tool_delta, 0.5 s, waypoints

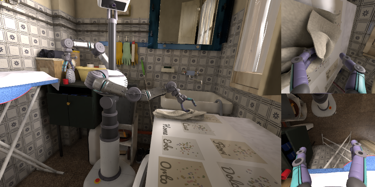R -490 72 923, 0 100 0, -15 0 -99, 83, tips 0 -50 96, 8 49 97, -8 49 97. L 307 245 736, 73 64 -25, 60 -77 -22, 44, tips 0 28 96, 8 -27 97, -8 -27 97. Camera 316, 1 23 97, 100 -5 0

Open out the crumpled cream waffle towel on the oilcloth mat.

R500500500 L499499503500500500491t500495500i500505500m500505500
